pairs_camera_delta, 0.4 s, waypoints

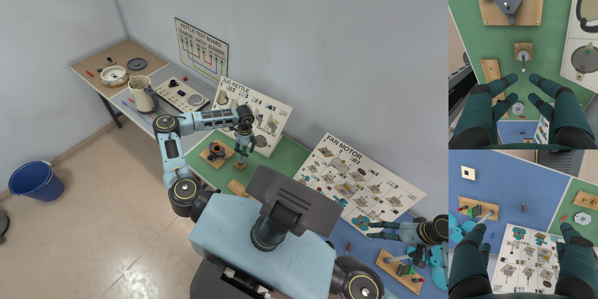R 556 299 719, -5 48 87, -89 -41 18, 112, tips 19 -66 131, 19 66 131, -19 66 131, -19 -66 131. L 103 7 1033, 10 64 76, 66 -62 43, 17, tips 19 16 131, 19 -17 131, -19 -17 131, -19 16 131. Base. Camera 1020, 2 -56 -83

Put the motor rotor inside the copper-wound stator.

R: position x=+0 y=+0 z=+0 thumb thumb_x=+0 thumb_y=+0 thumb_z=+0 index index_x=+0 index_y=+0 index_z=+0 middle middle_x=+0 middle_y=+0 middle_z=+0 ring ring_x=+0 ring_y=+0 ring_z=+0 | L: position x=-2 y=+22 z=+35 rotation rx=-0.3 ry=+0.4 rz=-0.2 grip=-1 thumb thumb_x=+0 thumb_y=+0 thumb_z=+0 index index_x=+0 index_y=-1 index_z=+0 middle middle_x=+0 middle_y=-1 middle_z=+0 ring ring_x=+0 ring_y=+0 ring_z=+0
